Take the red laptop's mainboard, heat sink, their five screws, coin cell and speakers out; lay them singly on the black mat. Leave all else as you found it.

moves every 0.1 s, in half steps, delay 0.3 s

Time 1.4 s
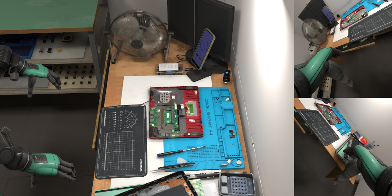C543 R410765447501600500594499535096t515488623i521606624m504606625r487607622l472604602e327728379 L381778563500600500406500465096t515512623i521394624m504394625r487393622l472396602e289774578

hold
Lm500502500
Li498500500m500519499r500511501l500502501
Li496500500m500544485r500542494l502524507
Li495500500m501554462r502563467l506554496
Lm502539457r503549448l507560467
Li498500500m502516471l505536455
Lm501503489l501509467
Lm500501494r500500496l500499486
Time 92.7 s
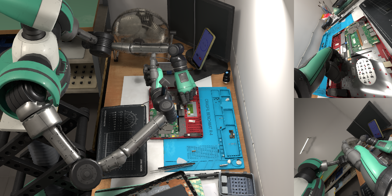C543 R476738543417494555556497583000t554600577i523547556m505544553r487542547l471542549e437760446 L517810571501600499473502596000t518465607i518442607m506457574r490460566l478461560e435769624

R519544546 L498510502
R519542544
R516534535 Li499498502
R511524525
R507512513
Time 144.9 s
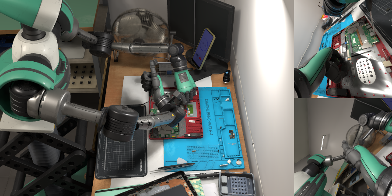C543 R473759558409466523528489595000t554600577i523546556m505544553r488542547l471540544e465734474 L517810571501600498473502596001t518465607i518441608m506457574r490460566l478461560e435769624

hold
hold
hold
R502494500
R502490502500502502500
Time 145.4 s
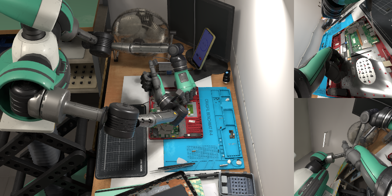C543 R473759557407467517522489597000t554600577i523546556m505544553r488542547l471540544e465734476 L517810571501600498473502596001t518465607i518441608m506457574r490460566l478461560e435769624

R502490504500510502500
R501496508500520502500i500502499m500502499
R503498512500538500500
R504498518500554500500
R508498521500572500500i500501500m500501500r500501502l500500502
R513498525500586500500e453530408 Li500499501
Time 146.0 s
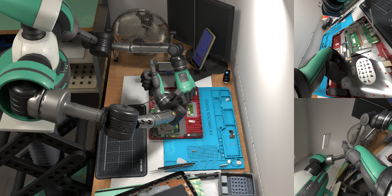C543 R473758558409466523528489595000t554600577i523546556m505544553r488542547l471540544e465733473 L517810571501600498473502596001t518465607i518441608m506457574r490460566l478461560e435769624

R516498522500594500500r500501501e437552416
R518498520500594500500l500501501e425580433
R522500516498590500500i501502499m500503499r500502498l500501499e415600458
R521500514498584502500l500502497e412612487 Li499499501
R523498510500584502500e415612515
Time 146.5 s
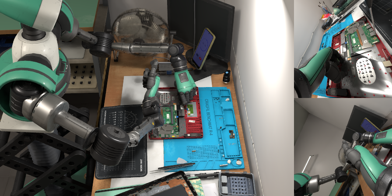C543 R477757567446465577584488553000t554600577i523546556m505544553r488542548l471540546e452743449 L517810571501600498473502596001t518465607i518441608m506457574r490460566l478461560e435769624

R525498506502586502500e424606542
R530500501500590502500e436596567
R532500497500594502500
R531502493500596502500
R529502489500598502500
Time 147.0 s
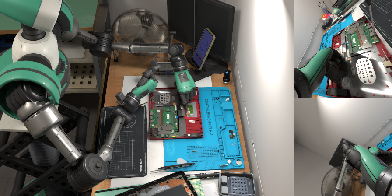C543 R485757570512465593598488483000t554600577i523546556m505544553r488542547l471541544e433769454 L517810571501600498473502596001t518465607i518441608m506457574r490460566l478461560e435769624

R527502485500596502500e468546642
R524502481502596502500e478524645
R520502480502590502500e491504636
R512502483502578502500e515484613
R507500485502560502500e536472579
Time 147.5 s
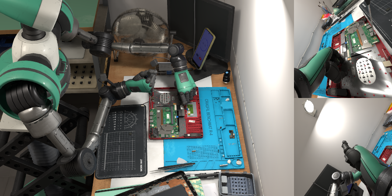C543 R494757566575466556556487418000t554600577i523546556m505544553r488542547l471541544e423783485 L517810571501600498473502596001t518465607i518441608m506457574r490460566l478461560e435769624

R505498489500542502500e539472550
R503500494500522502500e531480525
R502502500500504500500
R500504502500492500500e515496484
R500504504500486500500m500502499e516496476
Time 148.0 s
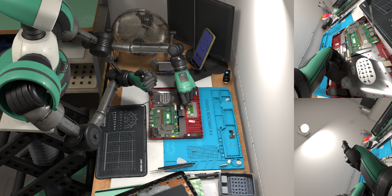C543 R497757560593465510506488401000t554600577i523546556m505544553r488542547l471541544e429778502 L517810571501600498473502596001t518465607i518441608m506457574r490460566l478461560e435769624

R500504504500488500500
hold
R500500502500498502500
hold
R502500500
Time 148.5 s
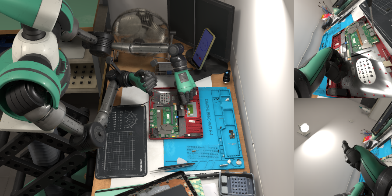C543 R497758561592465516512488401000t554600577i523546556m505544552r488542547l471541544e432777499 L517810571501600498473502596001t518465607i518441608m506457574r490460566l478461560e435769624

R502502500500498500500
R502504502500496500500
R500506504500494500500
R500506504500492500500
R500504502500492500500
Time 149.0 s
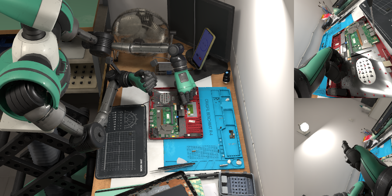C543 R497758561592466517514488402000t554600577i523546556m505544552r488542547l471541544e432778498 L517810571501600498473502596001t518465607i518441608m506457574r490460566l478461560e435769624

R502504502500494500500
R502504502500494500500e491506495
R500504502e485510495
R500502500500496500500e486508497
Ri500501500m500501500r500501501l500500502
